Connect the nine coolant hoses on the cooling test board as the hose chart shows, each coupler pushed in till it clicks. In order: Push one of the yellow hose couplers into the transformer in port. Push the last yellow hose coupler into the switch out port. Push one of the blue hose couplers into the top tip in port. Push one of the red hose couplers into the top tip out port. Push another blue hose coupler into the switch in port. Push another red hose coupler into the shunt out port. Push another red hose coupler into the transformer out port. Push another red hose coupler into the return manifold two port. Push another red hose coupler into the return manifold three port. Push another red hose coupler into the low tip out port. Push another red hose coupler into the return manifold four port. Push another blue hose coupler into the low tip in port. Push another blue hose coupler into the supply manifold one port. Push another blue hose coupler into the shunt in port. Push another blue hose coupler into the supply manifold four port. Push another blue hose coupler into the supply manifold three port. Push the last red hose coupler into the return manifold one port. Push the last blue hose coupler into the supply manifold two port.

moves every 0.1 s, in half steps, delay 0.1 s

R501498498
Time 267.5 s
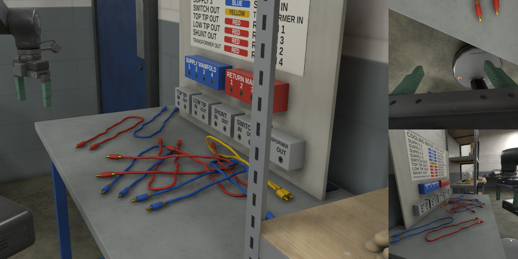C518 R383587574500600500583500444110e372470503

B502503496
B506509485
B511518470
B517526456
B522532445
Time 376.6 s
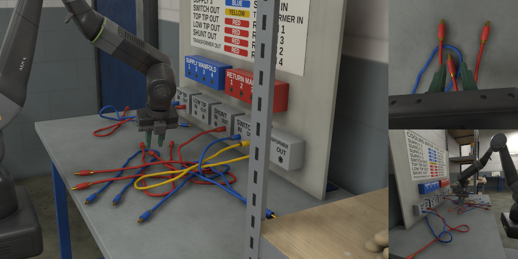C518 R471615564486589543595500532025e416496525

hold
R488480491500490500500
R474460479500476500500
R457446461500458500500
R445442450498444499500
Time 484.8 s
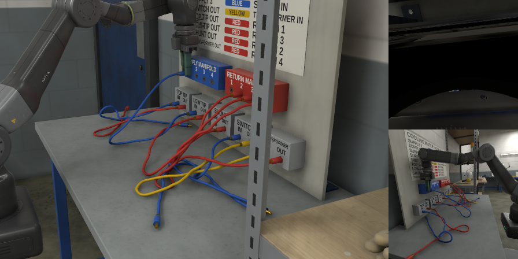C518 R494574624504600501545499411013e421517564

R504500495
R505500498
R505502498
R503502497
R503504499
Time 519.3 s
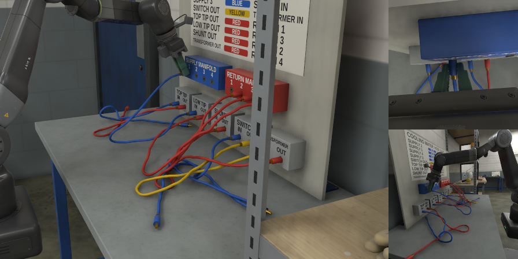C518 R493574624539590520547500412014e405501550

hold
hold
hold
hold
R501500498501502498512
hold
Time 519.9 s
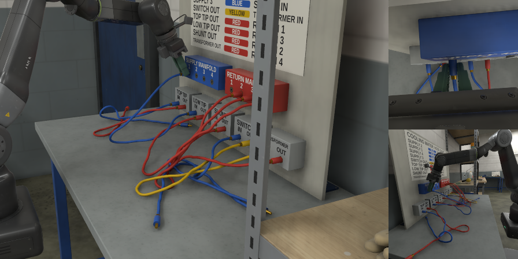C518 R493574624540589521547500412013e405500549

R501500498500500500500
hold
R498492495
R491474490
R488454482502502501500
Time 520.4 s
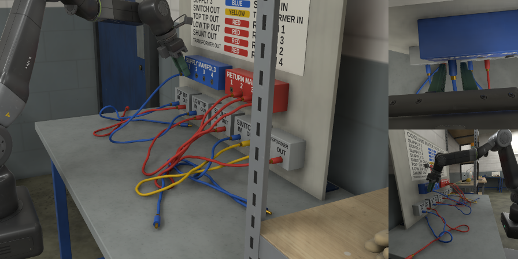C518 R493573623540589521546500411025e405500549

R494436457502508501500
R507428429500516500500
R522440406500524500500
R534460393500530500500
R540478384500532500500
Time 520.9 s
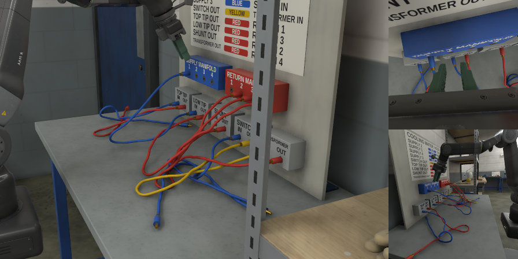C518 R495557606543589516533501406025e400494539

R540490383498532499500
R540496383498534499500
R538498384500534500500
R538498382500534500500
R540498383498534499500
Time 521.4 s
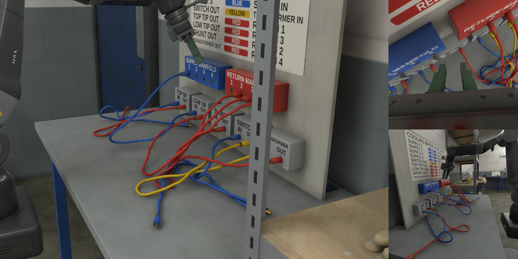C518 R506555574545589502502501400025e400491528

R540500384498532499500
R538500384500532500500
R538498382500534500500
R540498383498534499500
R540498384498534499500
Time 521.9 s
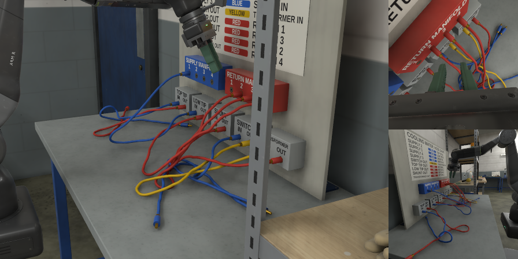C518 R517555541543589487470501405025e404491522

R538498384500534500500
R538500384498532499500
R540500384498532499500
R539508386498532499500
R535526391500530500500
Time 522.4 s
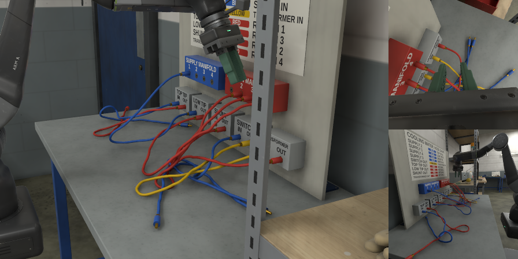C518 R529556509537589474442500419025e414494516

R527558410500524500500
R520586433498516499500
R512606459498508499500
R504614478
R503618486
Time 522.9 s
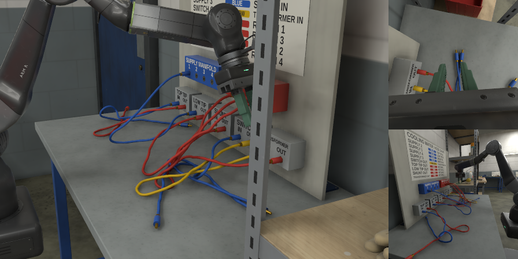C518 R535578489532589468429500429025e427500512

R503618486
R503614486
R503606486
R502582490
R502554494
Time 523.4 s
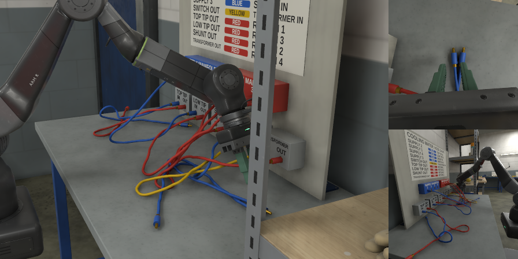C518 R537609485532589468429500429025e439508511

R501524498
R498506499
hold
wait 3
R497496501
R497496503
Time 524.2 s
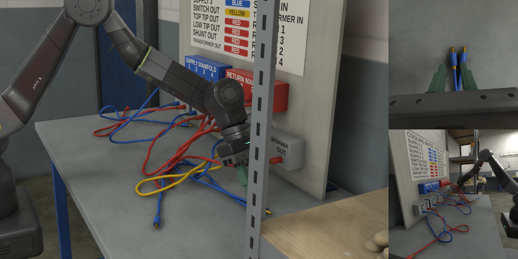C518 R537614485532589468429500429025e443511511

hold
hold
hold
R509502493
R522508483
R529516475
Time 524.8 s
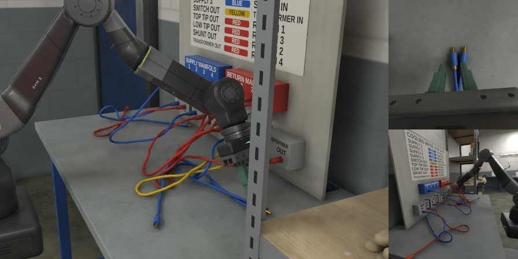C518 R538614484532589468429500429025e443511510

R531520476
R521526485
R507526492
R501516498
R497510501
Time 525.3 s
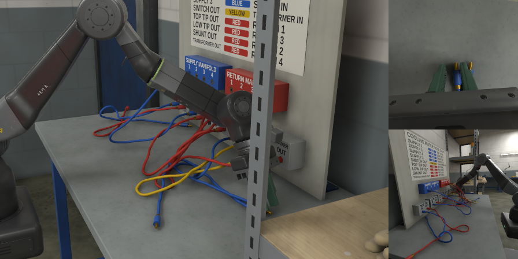C518 R545621479532589468429500429025e450518508

R492504510
R486500518500498500500
R485498522500496500500
R487498521501496498500
hold
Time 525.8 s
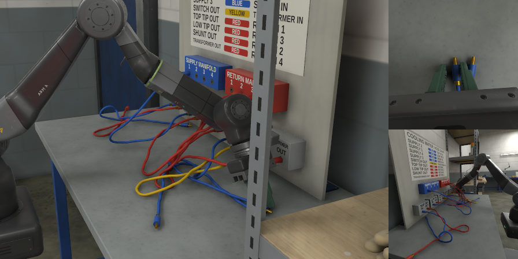C518 R543623482532589468430500428025e449517510

R496498505
hold
hold
R497498501500498500475
hold
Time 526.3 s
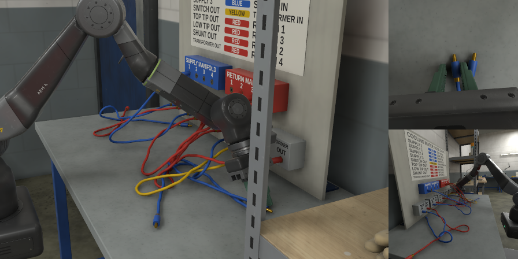C518 R542623484533589469431500428026e449517510

R497498501498500499500
hold
hold
hold
R493486506
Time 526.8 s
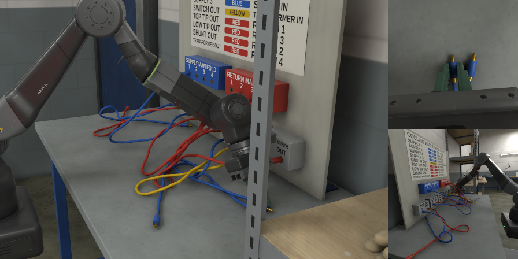C518 R542623484533589469431500427014e449517510

R489464511500498500500
R477440525500496500500
R460426546500492500500
R447422563498488499500
R442426570500486500500
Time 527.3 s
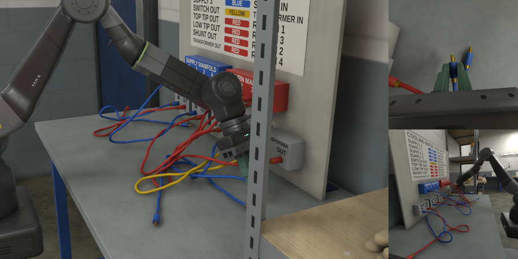C518 R536609492535589470435500424013e440509512

R441432571500486500500
R441434573500486500500
R437438578500484500500
R435444582500482500500
R436454586500480500500
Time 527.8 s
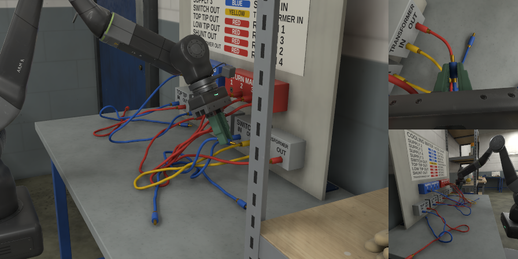C518 R520591512540588475447500415013e419496517

R435464588500478500500
R435472593502476501500
R434478594502474501500
R434482594502472501500
R436482595502470501500
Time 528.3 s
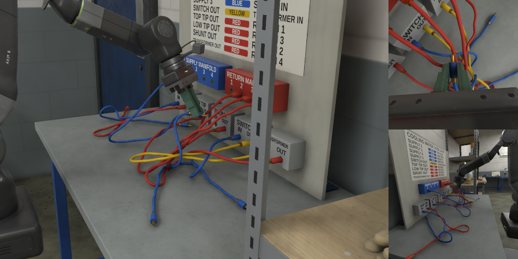C518 R502583538545588484468500405013e400489520

R442482597502466501500
R449484602500460500500
R464492602501450498500
R484506599503438499500
R508534576503438499500
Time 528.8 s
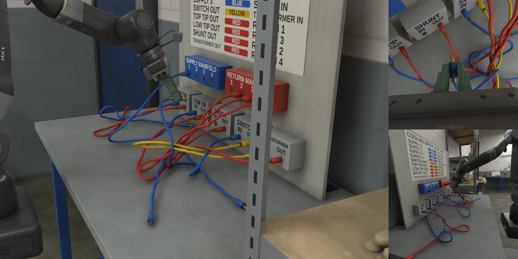C518 R489580566549587504508500400013e391487521

R530572544503450497500
R548592521503464499500
R559588515501476498500
R558568517501486498500
R550542520
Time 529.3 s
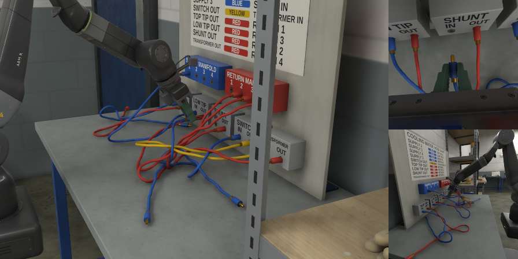C518 R501600576545586523545500411013e406493530

R533520513
R513506505
hold
hold
hold
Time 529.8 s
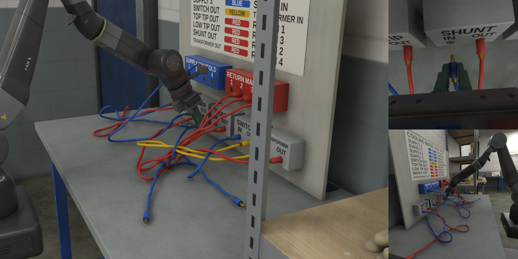C518 R507604579545586524546500411013e414498535

R508500507499500502500
R518500514499500504500
R523500513
R521498513
R523498513
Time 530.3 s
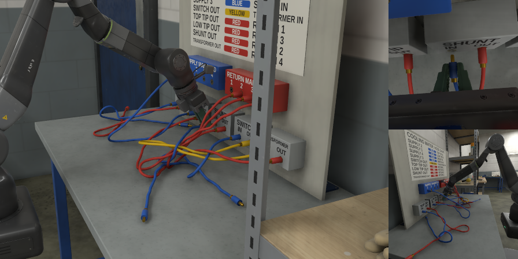C518 R511605581543587523546500411013e417500537

R526498515
R530498516503500497500
R529498518505500493500
R515498510502500494500
R499498502501500498500
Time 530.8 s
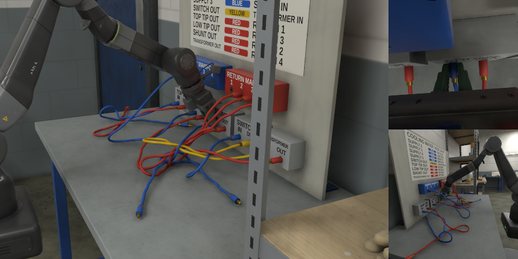C518 R516605583543587523546500411014e420503539

R496498500
hold
hold
R498498499
hold
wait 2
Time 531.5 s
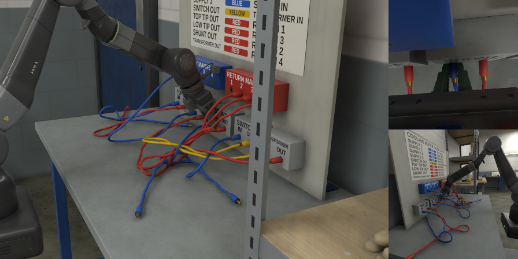C518 R516605583543587523547500412013e420502539

R498498499
hold
hold
hold
R498498499500500500516
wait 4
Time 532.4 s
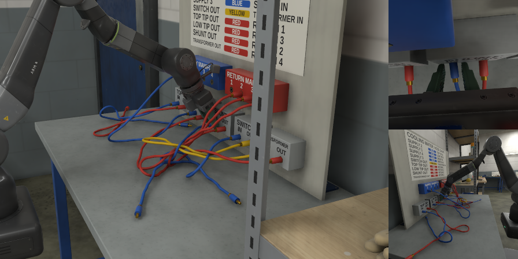C518 R515605583543587523547500412029e420502539

R490486494500502500500
R478466485
R458450464500508500500
R440448435499514504500
R428454415498518506500
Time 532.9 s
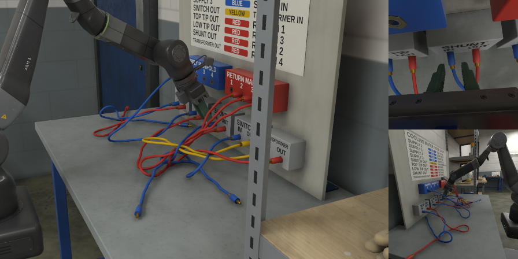C518 R509597577544587521543500410029e414497535

R424464405498524506500
R430472395498530506500
R447476384497538507500
R477484379497546512500
R511490375499556514500
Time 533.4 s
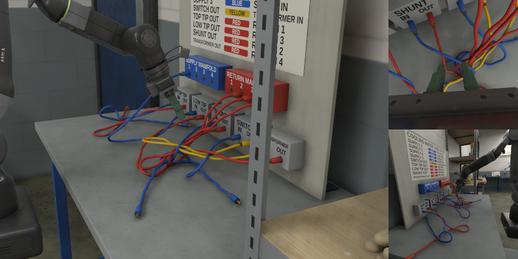C518 R491588549543590507515501401029e394488518

R536496377499562514500
R552498381500564515500
R563506385502564516500
R568518389503564514500
R571540401504560512500
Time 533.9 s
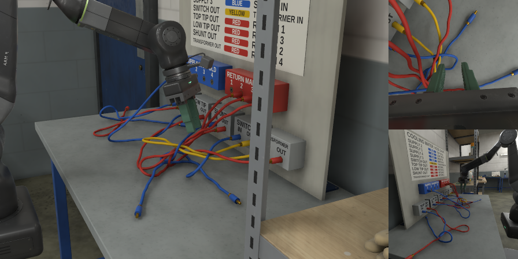C518 R503588517527595488458501409029e403490515

R574562417505552509500
R571580436506544507500
R564590452504536506500
R548582465503524503500
R529564477502512501500
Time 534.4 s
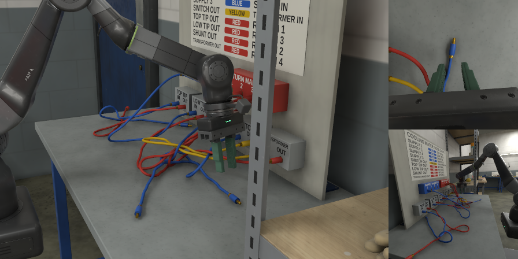C518 R522608498513598484424499435029e432503513

R511536489
R501514496
hold
hold
R500502500498502499500
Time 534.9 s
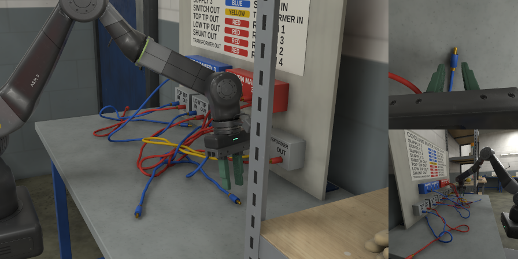C518 R525615495512598485422500437029e440508512

R501512498492502493500
R500524494487500489500
R500526494490498492500
R501526496495498496500
R501518498
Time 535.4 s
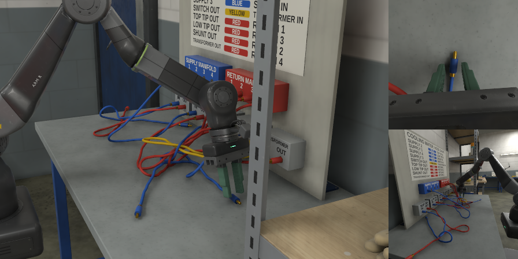C518 R526621494518596478422500437029e441510513

R499510497
hold
hold
hold
R497498501500500500471
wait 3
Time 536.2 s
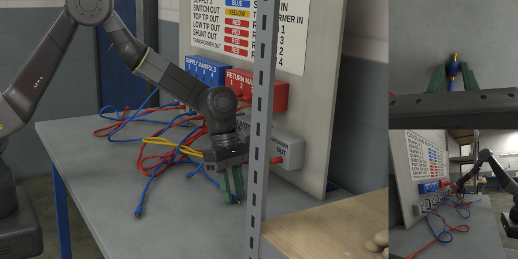C518 R526623494518596477422500437029e442511513

hold
hold
R497486503
R493462508
R486434514500496500500
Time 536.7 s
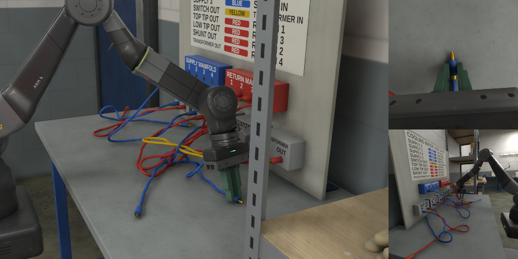C518 R526622494518596477422500437013e442510513

R477408521500490500500
R470394527500486500500
R468392531500484500500
R468392532500482500500
R465392533500480500500
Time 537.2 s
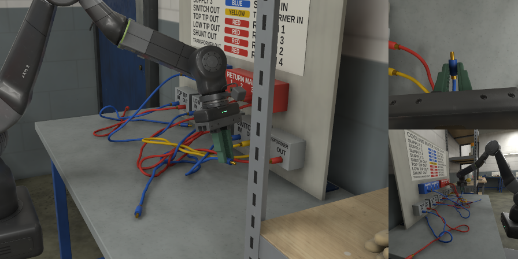C518 R520598500521596479429500430013e426499514

R462398541500476500500
R457408554499470502500
R450428571501462503500
R446454588502456501500
R444476598502452501500
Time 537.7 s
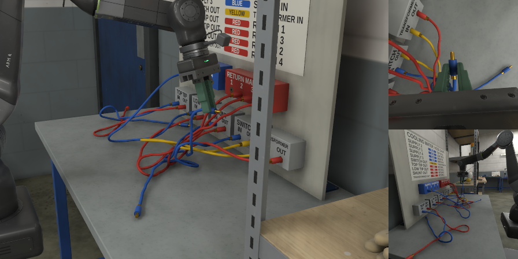C518 R509572514526596485450500413013e406490514

R442490602501450503500
R444496603501450503500
R446498603502450501500
R452500606502450501500
R463498608502450501500
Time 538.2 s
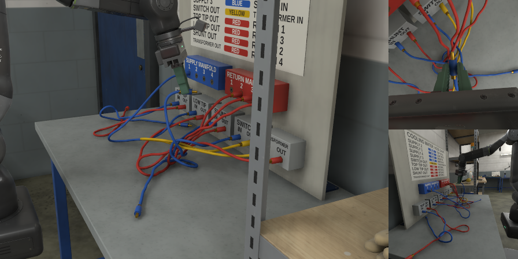C518 R494569542529596498496500400013e393487516

R483500612501452503500
R504500614501456503500
R525504609502464501500
R545510598502472501500
R551514576502482501500
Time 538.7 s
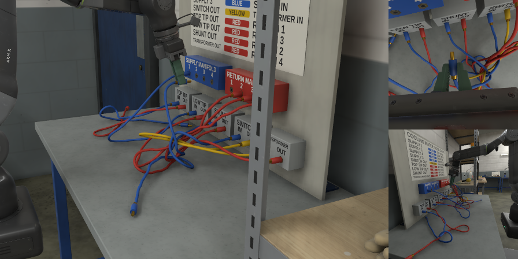C518 R493569573527596510539499408013e398490525

R548516547
R532510523503498499500
R512502507
hold
R498498499
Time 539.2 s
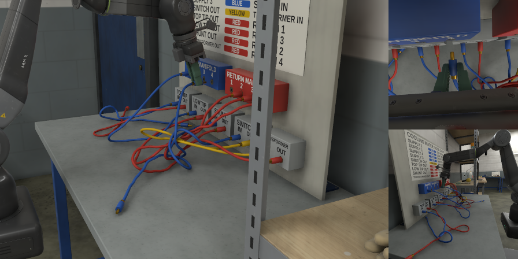C518 R503573585525596513547500412013e409495534

hold
hold
hold
R507500505
R515500510
